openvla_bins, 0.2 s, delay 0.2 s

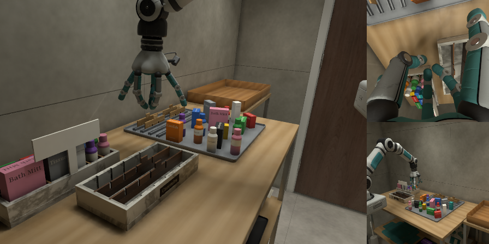R -96 -55 741, -7 94 34, -10 33 -94, 17, tips 0 -16 147, 95 -31 142, 10 13 146, -10 13 147, -95 -31 143. Base. Camera 354, 5 -95 -32

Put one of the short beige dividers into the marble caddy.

127 125 159 123 193 154 27 128 128 128 128 128 128 128 128 128 128 128 128 128 128 128 128 128 128
